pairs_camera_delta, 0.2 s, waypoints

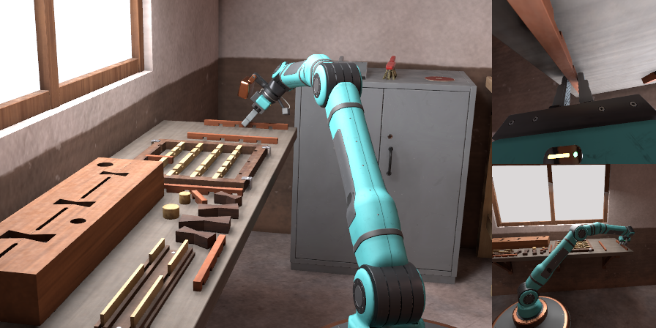R 1 -152 2443, -64 69 33, -20 26 -94, 16. Camera 546, 1 -96 -28

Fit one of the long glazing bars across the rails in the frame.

position x=+0 y=+0 z=+0 grip=-16
